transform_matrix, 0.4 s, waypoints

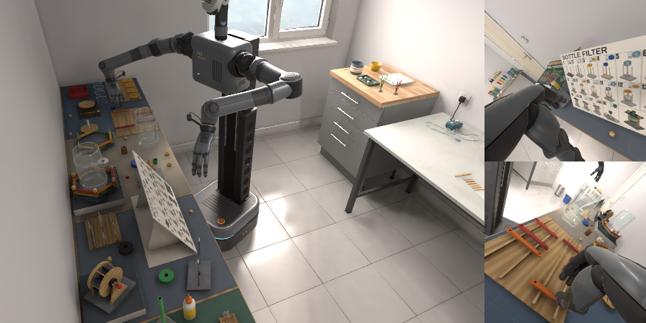R 272 -649 72, 1 -1 -100, 41 91 0, 20, tips 17 28 123, 25 65 125, 6 65 124, -13 40 66. L 543 340 272, 0 1 -100, -87 -50 0, 96, tips 17 13 122, 29 -106 123, 6 -107 125, -18 -107 121. Base. Camera 1332 1136 1143, -64 -47 -61, -63 78 6
right matrix: -0.911 0.411 0.014 0.272 0.411 0.911 -0.006 -0.649 -0.015 0.000 -1.000 0.072; gripper: 0.020; thumb: 0.017 0.028 0.123; index: 0.025 0.065 0.125; middle: 0.006 0.065 0.124; ring: -0.013 0.040 0.066
left matrix: 0.497 -0.868 -0.004 0.543 -0.868 -0.497 0.007 0.340 -0.008 0.000 -1.000 0.272; gripper: 0.096; thumb: 0.017 0.013 0.122; index: 0.029 -0.106 0.123; middle: 0.006 -0.107 0.125; ring: -0.018 -0.107 0.121
base: 0.000 0.000 0.000

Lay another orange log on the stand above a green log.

right matrix: -0.909 0.417 0.005 0.271 0.417 0.909 -0.004 -0.652 -0.006 -0.001 -1.000 0.019; index: 0.026 0.066 0.125; middle: 0.006 0.064 0.124
left matrix: 0.497 -0.868 -0.005 0.544 -0.868 -0.497 0.008 0.340 -0.009 0.000 -1.000 0.272
